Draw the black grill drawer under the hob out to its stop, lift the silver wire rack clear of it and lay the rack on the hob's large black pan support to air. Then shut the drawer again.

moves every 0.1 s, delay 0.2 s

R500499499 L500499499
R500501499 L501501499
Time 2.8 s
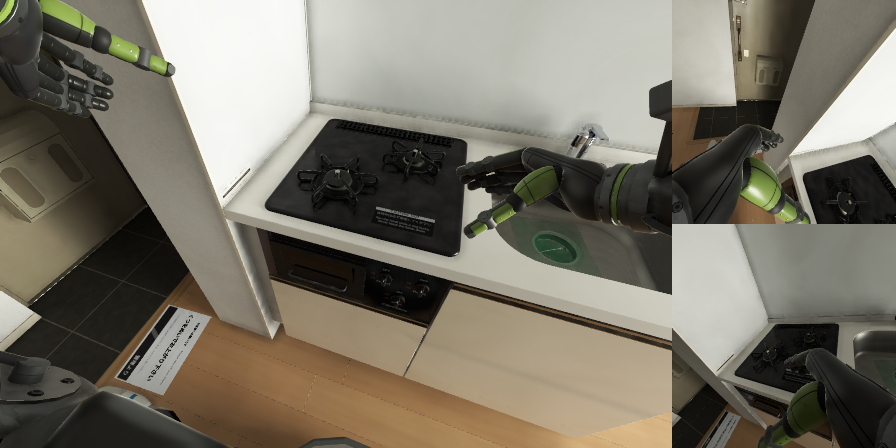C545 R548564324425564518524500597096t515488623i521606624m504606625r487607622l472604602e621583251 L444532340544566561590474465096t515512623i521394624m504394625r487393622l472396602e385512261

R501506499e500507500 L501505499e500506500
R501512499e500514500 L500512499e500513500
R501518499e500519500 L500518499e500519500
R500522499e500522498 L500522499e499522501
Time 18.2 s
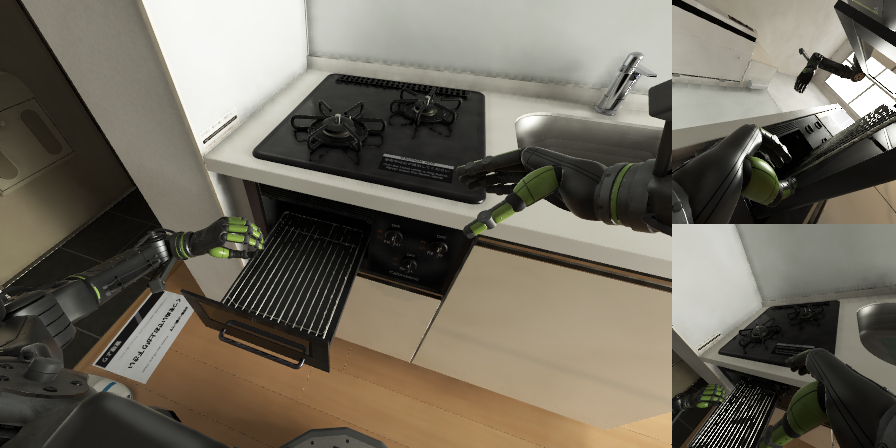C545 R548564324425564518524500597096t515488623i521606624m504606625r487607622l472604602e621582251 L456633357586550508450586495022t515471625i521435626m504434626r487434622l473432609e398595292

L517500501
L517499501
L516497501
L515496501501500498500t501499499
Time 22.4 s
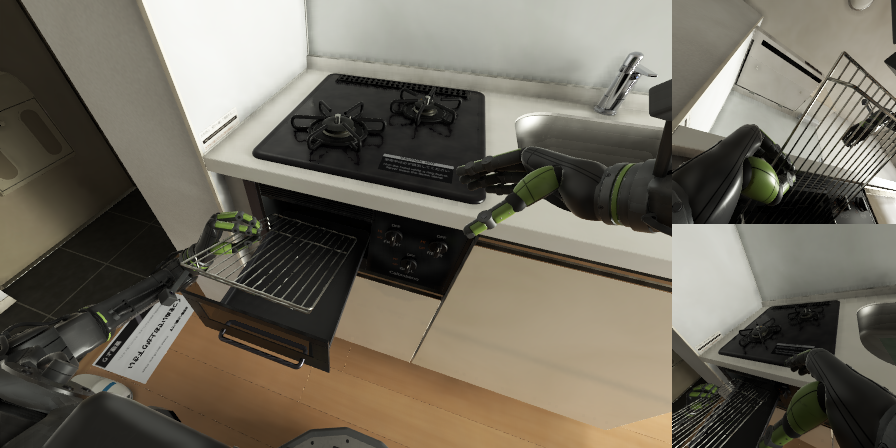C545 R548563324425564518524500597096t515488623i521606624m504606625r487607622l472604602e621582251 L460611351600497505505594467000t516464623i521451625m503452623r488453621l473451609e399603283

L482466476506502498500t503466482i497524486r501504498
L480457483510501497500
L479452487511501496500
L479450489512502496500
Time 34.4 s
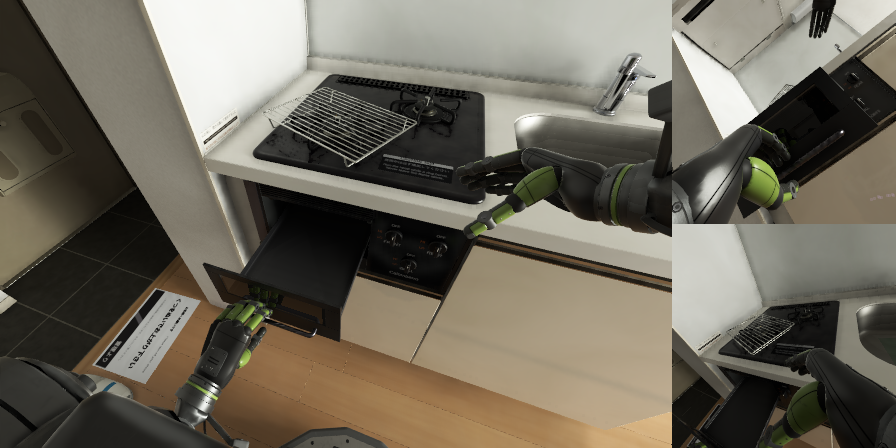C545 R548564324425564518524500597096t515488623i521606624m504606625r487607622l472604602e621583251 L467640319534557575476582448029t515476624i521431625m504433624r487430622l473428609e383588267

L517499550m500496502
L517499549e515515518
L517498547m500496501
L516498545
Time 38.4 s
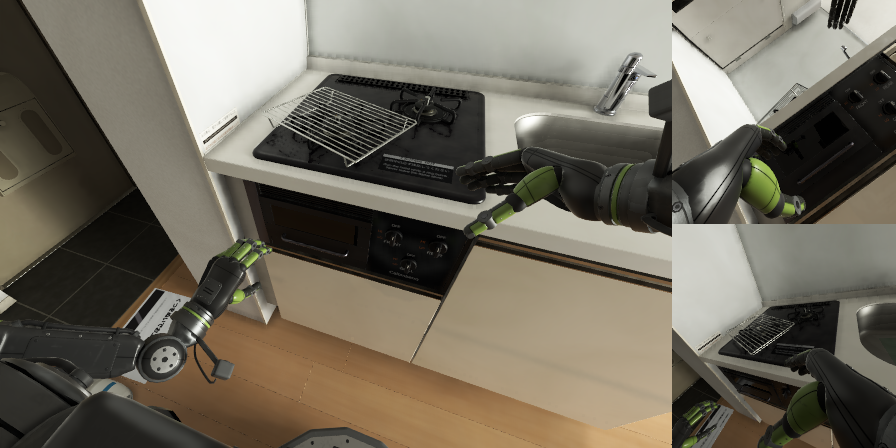C545 R548564324425564518524500597096t515488623i521606624m504606625r487607622l472604602e621583251 L464626338540557571472582450070t515496625i521411625m504411625r487411622l473412609e379572278

done
